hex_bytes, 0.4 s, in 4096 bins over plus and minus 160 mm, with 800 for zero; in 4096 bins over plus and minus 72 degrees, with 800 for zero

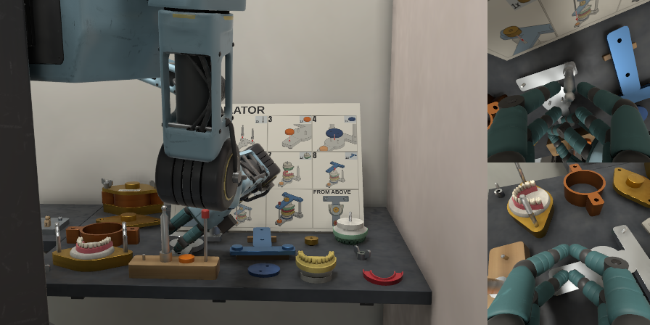R -136 358 1111, -69 66 28, 37 0 93, 0, tips 19 -5 130, 19 8 131, -19 6 129, -19 -7 129. L -75 303 1194, 0 100 0, 90 0 -44, 18, tips 18 17 130, 19 -17 131, -19 -17 131, -19 17 131. Base. Camera 398, 0 19 98, 100 1 0

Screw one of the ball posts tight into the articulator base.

800800800800800800FFF80080080080080080080080080080080080084D8B08018007FD2A4D57800800800800800800800800800800800800800800800
